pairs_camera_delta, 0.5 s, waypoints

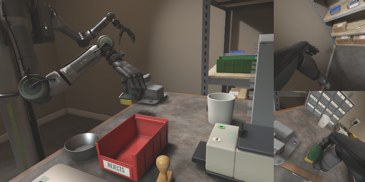R -12 19 840, 8 96 28, 84 9 -53, 50, tips 19 19 149, 25 87 150, 5 86 149, -15 82 145, -33 83 130. L -94 -449 1718, 7 96 28, -97 14 -20, 114, tips 18 13 147, 25 -124 148, 5 -124 149, -15 -125 145, -33 -123 122. Camera 337, -8 -96 -28

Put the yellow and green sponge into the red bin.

R: position x=-2 y=+0 z=-40 rotation rx=-0.9 ry=-9.7 rz=-2.8 grip=-15 thumb thumb_x=-1 thumb_y=+6 thumb_z=-1 index index_x=+0 index_y=-3 index_z=-1 middle middle_x=+0 middle_y=-2 middle_z=-1 ring ring_x=+0 ring_y=-2 ring_z=+0 little little_x=+0 little_y=+0 little_z=+0 | L: position x=+0 y=+0 z=+1
